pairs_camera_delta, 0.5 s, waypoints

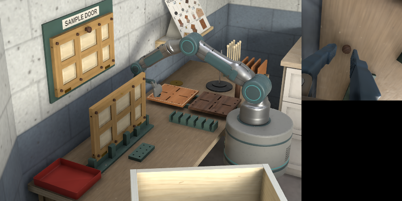R -65 33 2838, 1 90 43, 88 19 -43, 42. Base. Camera 1310, 0 -90 -43

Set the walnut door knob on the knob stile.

position x=-1 y=+37 z=+19 rotation rx=+0.0 ry=-0.2 rz=+0.4
